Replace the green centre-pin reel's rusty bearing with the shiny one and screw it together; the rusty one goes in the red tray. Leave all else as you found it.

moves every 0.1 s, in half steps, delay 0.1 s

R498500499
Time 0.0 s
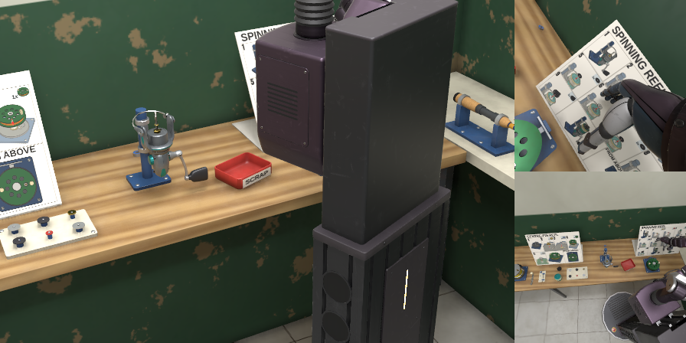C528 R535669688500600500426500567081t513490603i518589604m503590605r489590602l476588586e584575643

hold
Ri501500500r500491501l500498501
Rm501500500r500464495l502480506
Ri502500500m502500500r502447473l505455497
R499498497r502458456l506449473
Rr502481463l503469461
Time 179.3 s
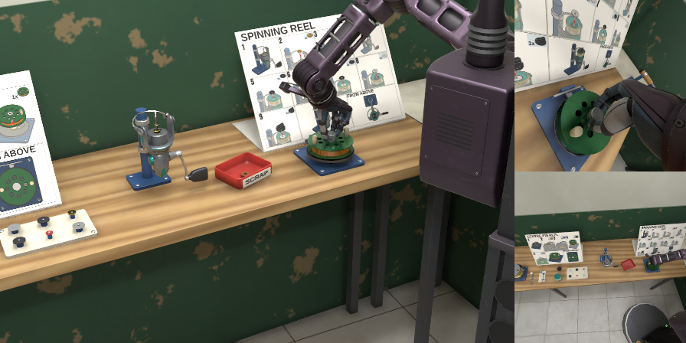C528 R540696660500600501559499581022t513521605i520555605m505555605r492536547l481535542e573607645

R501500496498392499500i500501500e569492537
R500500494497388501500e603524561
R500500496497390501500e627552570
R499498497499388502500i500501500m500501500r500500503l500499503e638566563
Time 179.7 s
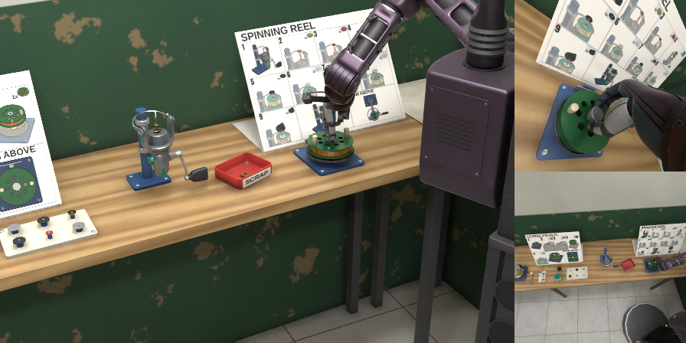C528 R540696659501600500478501597025t513520604i520557605m505558605r492536547l481535542e593608655

R501500498499388502500e642574548
R501500498499388502500r500499502l500499502e632572529
R503500499499390502500r500498503l501498503e608560513
R502498501501404503500r500498503l501499502
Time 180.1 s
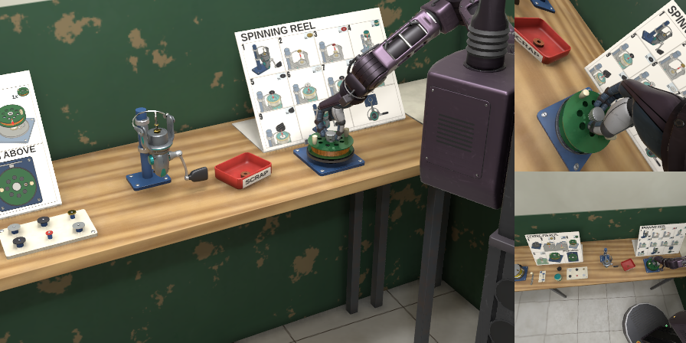C528 R540697659501600500421501561026t512520604i520558605m505559605r492535550l481534545e613619661

R500498500499418502500r500499503
R498500499497428501500l500500501
R497498501499438502500r500500502l500500501e491474496
R499496504501446503500l500500501e506510502
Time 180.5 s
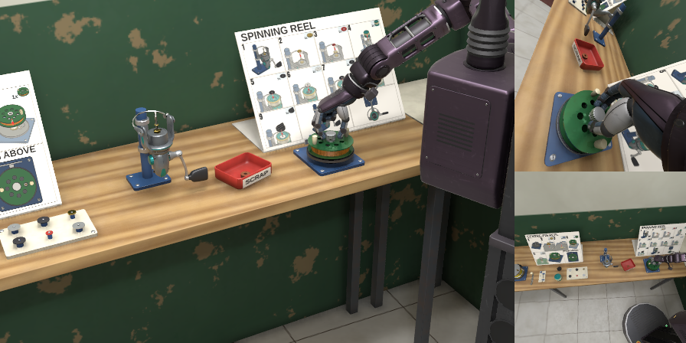C528 R540697659501600500400501508026t512520604i520558605m505559605r492533553l482533547e620618661

R500498500502448501500l500500501e517548506
R501500498500448500500r500500501l500500501
R501500498500434500500l500500501e506574507
R501498498500412500500l500500501
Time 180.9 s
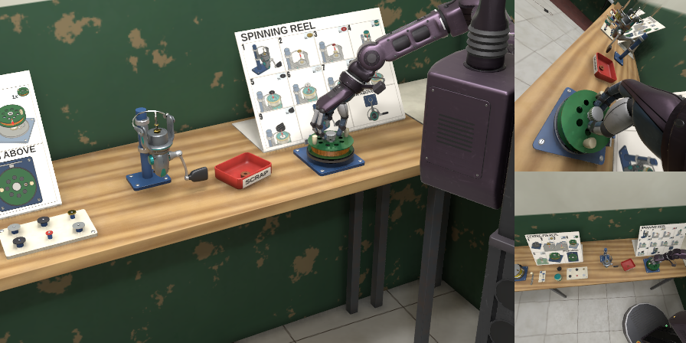C528 R540696659500600500404500471026t512520604i520558605m505559605r492533555l482533549e621624662

R501500498500394500500
R497498497499386502500e419528499
R497500497499390502500
R498498495500396500500e402496488
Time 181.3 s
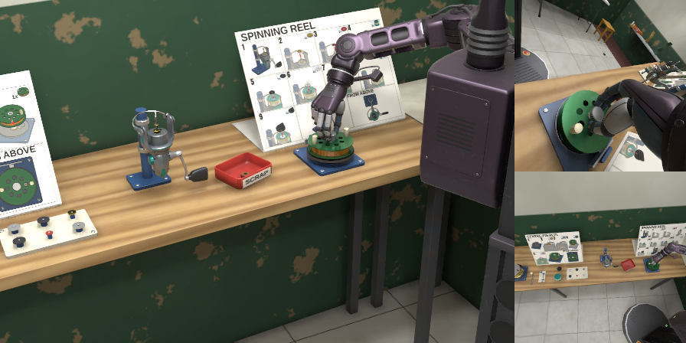C528 R540696659499600500448499414026t512520604i520558605m505559605r492533555l482533549e613635663

R500498496501422498500e418476486
R500496500503460499500
hold
hold
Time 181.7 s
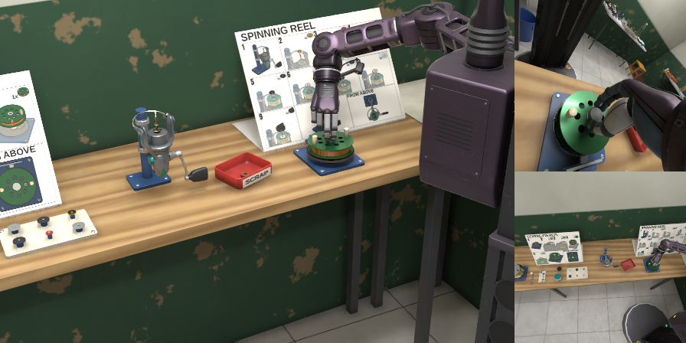C528 R540696659499600499490499400026t512520604i520558605m505559605r492533555l482533549e598633660

hold
hold
hold
Rt500505500i500496500m500495500
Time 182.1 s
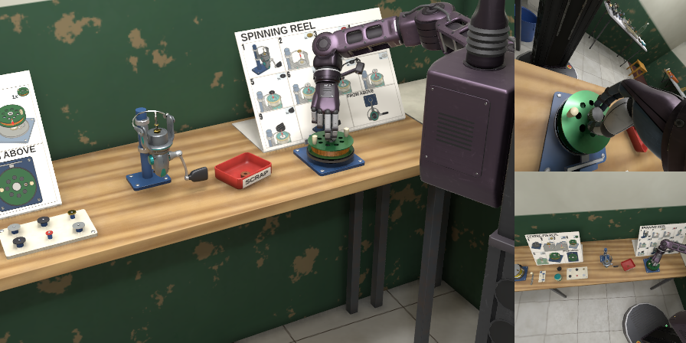C528 R540696659500600500490499400026t512520604i520558605m505559605r492533555l482533549e597633660

hold
Rt500505500i500496500m500495500
Rt500501500i500501500m500499500
Rt501509497i499497499m500496498r500501499
Rt502518494i499492498m500492496r500500498l501500498
Rt502522492i499489497m499489495r500500497
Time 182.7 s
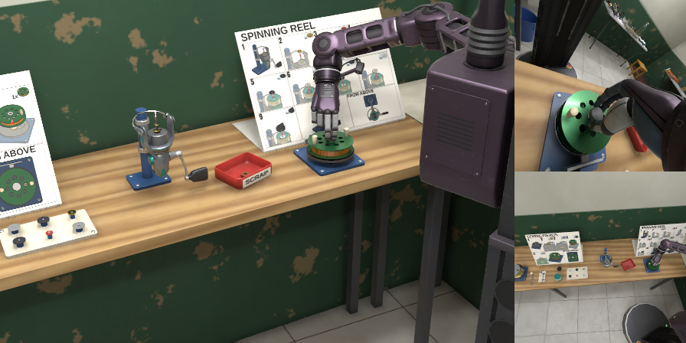C528 R540696659500600500490500400019t512523604i520556605m505555605r492534554l482533549e597633660

hold
R500498496500520500500t503521493m499489496r500500498l501500498
R500498496500558500500i498490497r500500498e550488510
R501498498500590500500r500500498l500500498
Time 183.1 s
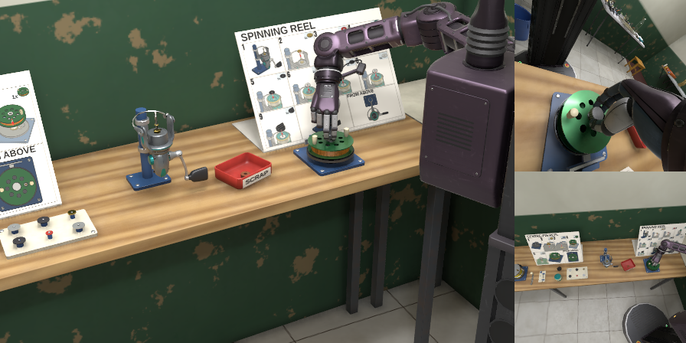C528 R540697659500600500480500402017t512524604i520554605m504553605r492534552l483533547e598633661

R501498498502606501500
R501498498502612501500r500500498l500500498e586470505
R501498498500610500500e565452499
R499498497499598502500
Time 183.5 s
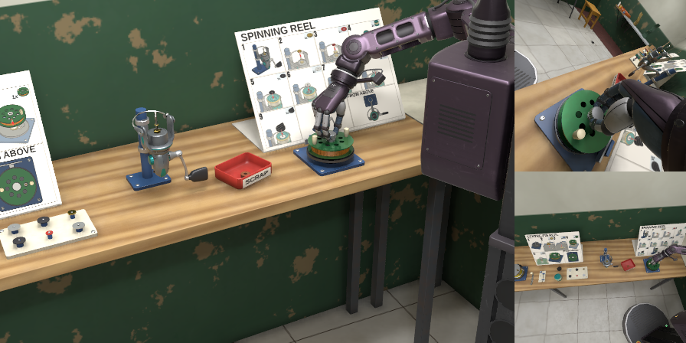C528 R540696659501600500420501440017t512525604i519555605m504554605r492533549l482533545e615628663

R499498497501572503500r499501499l500501499e508440490
R499498497499550502500
R501498498500542500500e483452487
R499498497500540500500e490470492
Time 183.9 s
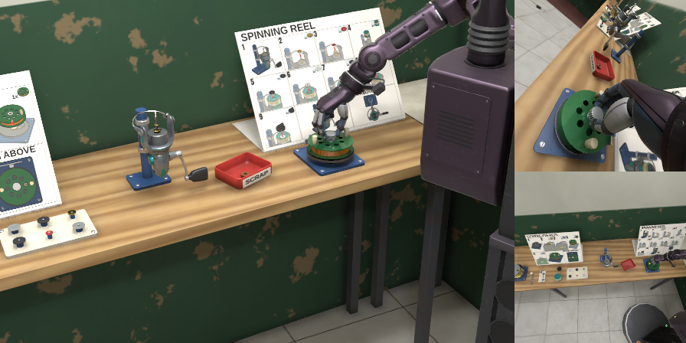C528 R540696659500600500401500485017t512525604i519555605m504553605r491534548l482534544e617616661

R500498496500540500500m501491496r500501499l500501499e505498498
R500500494498550499500e529542509
R500500496499570497500e540578513
R500498500500588500500
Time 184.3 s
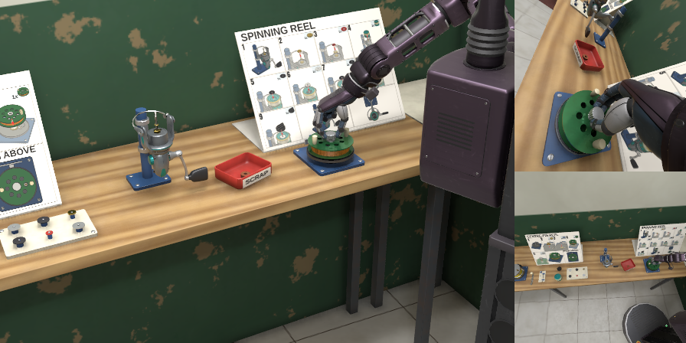C528 R540697659501600499403501524017t510525604i519554605m505555605r491535547l482535543e621620662

R500498500502602501500
R498498499502614501500
R498498499502618501500e417508498
R499498497501616498500e393476489
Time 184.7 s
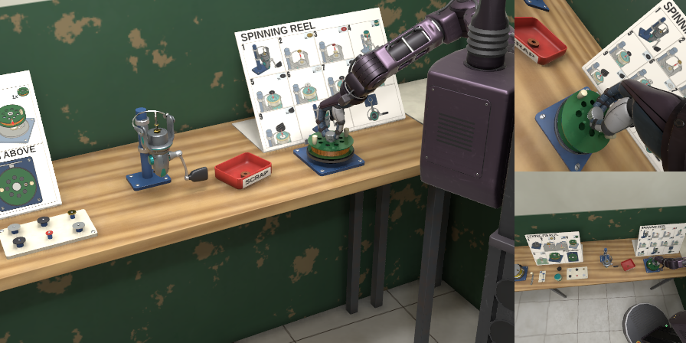C528 R540697659500600499438500578017t511525604i520554605m506554605r491535547l482535543e616627663

R499500497501616498500e370436472
R498498499501616496500e362418452
R500496500501618496500e373428441
R500496500501618496500t505521493m499490496r500501499e392452440
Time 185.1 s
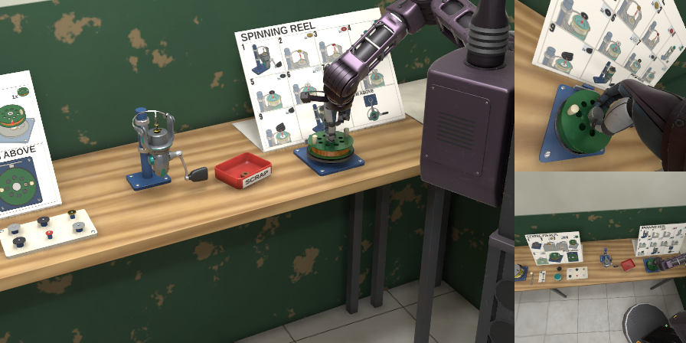C528 R540697659500600499513501599017t511525604i520554605m506554605r491535547l482535543e593617657

R500498500501610498500e414472446
R501496498501598498500e434486454
R501496498501562498500
hold
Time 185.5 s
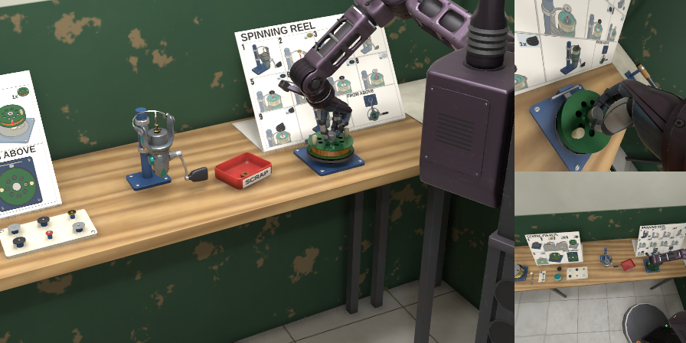C528 R540697659500600500575500566017t512524604i519554605m505554605r492536547l482535543e575610646

hold
R501496498500502500500
hold
Rt505522492
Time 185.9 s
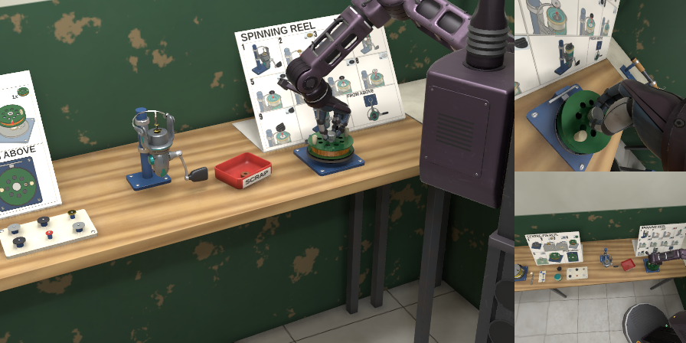C528 R540697659500600500579500562017t512524604i519554605m505553605r492536547l482535543e573610645

R501498498498494499500t503511497i499495498m500495498e494490493
R501498498498482499500t499500500i500499500m500499500e495482490
R501498498501460498500t500498500i500502500m500502500
R501498498501432498500t500497500i500504500m500504500
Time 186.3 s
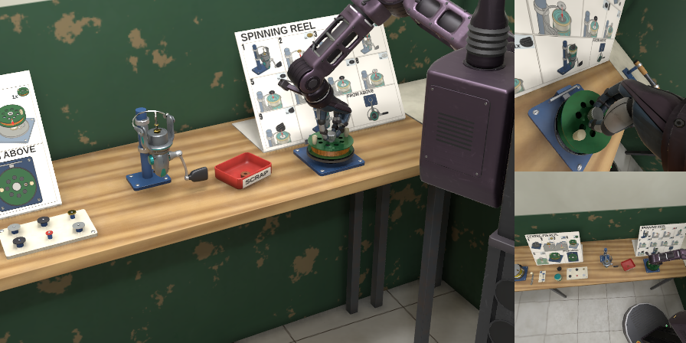C528 R540697659500600500573500568019t512522605i519555605m505554605r492536547l482535542e572608644

R499500497500410500500
R501500496498396499500i500501500e554484527
R502500494498390499500e585508552
R500498496500390500500t500499500m500501500r500500501l500500501e613538569
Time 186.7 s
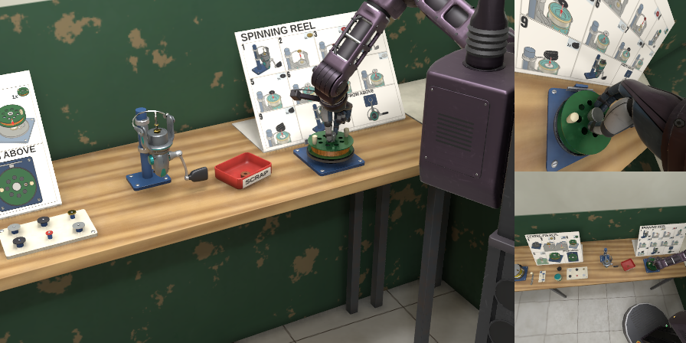C528 R540697659501600500517500599025t512520605i519558605m505558605r492536547l482535542e579604647

R499500497499388502500r500499503l500499503e634560568
R501500498499386502500i500501500r500499503e643572557
R501498498501388503500r500499504l500499503e638574537
R502498501501390503500t500501500r500499504l501499503e621566520
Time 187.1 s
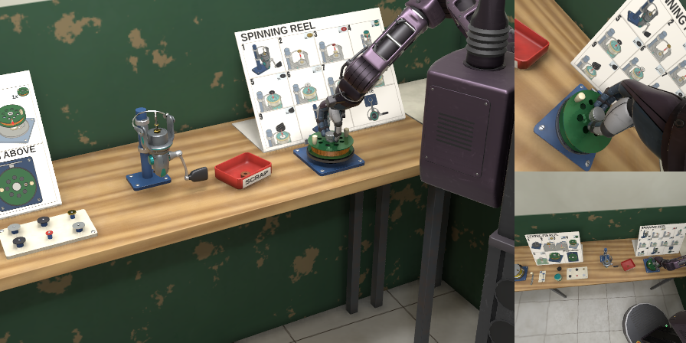C528 R540697659501600499442501581026t512519605i519558605m505558605r492535550l482534545e603614659

R502500501500396500500m501500500r500499504l501499503e589544508
R501498503499410502500
R498500499499422502500r500500502
R498500499499432502500l500500501
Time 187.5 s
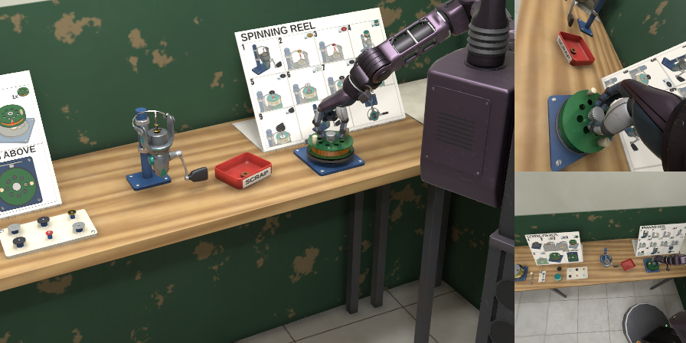C528 R540697659501600500402501518026t512520605i519558605m506558605r492534554l482533548e621620662

R497498503499444502500t501500500r500500501l500500501e490484498
R499496504502448501500l500500501e509526504
R500498500500448500500l500500501
R501500498500444500500e517570506
